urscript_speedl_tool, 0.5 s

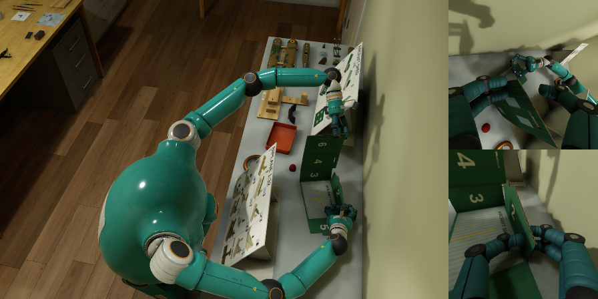R 426 1355 874, 29 36 89, 96 -8 -29, 0, tips 0 -6 128, 12 10 132, -12 10 131. L 409 1135 1021, 13 63 -77, -48 -64 -60, 45, tips 0 31 129, 12 -31 131, -12 -30 131. Base. Camera 1393, -1 76 65, 100 2 0

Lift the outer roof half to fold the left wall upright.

speedl(in_tool([-0.007, -0.001, 0.004, -0.02, 0.05, -0.04]), a=5) # right
rq_move(255) # right
set_thumb([0.000, 0.000, 0.000]) # right
set_index([0.000, 0.000, 0.000]) # right
set_middle([0.000, 0.000, 0.000]) # right
speedl(in_tool([0.004, 0.000, 0.009, 0.17, 0.27, -0.27]), a=5) # left
rq_move(166) # left
set_thumb([0.000, 0.000, 0.000]) # left
set_index([0.000, 0.000, 0.000]) # left
set_middle([0.000, 0.000, 0.000]) # left
set_base([0.000, 0.000, 0.000])
